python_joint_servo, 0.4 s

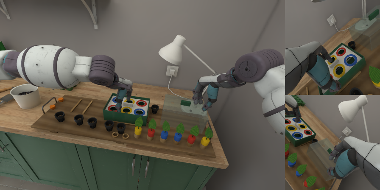R joints 116 77 -61 110 89 -77 14, 672 -413 1143, -1 0 -100, 94 34 -1, 25, tips 21 35 153, 34 81 154, 9 81 154. L joints 132 30 -90 114 63 -79 74, 703 -65 1064, 5 0 -100, -97 24 -5, 52, tips 22 -6 153, 22 -103 154, 8 -54 93. Torso joints 382. Base. Camera 172 -193 1488, 82 6 -56, 13 -99 8
right.servo_j([2.033, 1.351, -1.071, 1.925, 1.560, -1.349, 0.240])
right.gripper.move(0.025)
right.move_thumb(0.021, 0.035, 0.153)
right.move_index(0.034, 0.081, 0.154)
right.move_middle(0.009, 0.081, 0.154)
left.servo_j([2.305, 0.521, -1.570, 1.991, 1.099, -1.384, 1.287])
left.gripper.move(0.052)
left.move_thumb(0.022, -0.006, 0.153)
left.move_index(0.022, -0.103, 0.154)
left.move_middle(0.008, -0.054, 0.093)
torso.move(0.382)
base.move(0.000, 0.000, 0.000)

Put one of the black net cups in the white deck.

right.servo_j([2.030, 1.352, -1.074, 1.926, 1.558, -1.346, 0.240])
left.servo_j([2.292, 0.616, -1.526, 2.112, 1.170, -1.285, 1.099])
left.gripper.move(0.040)
left.move_thumb(0.021, -0.013, 0.153)
left.move_index(0.022, -0.096, 0.155)
torso.move(0.384)
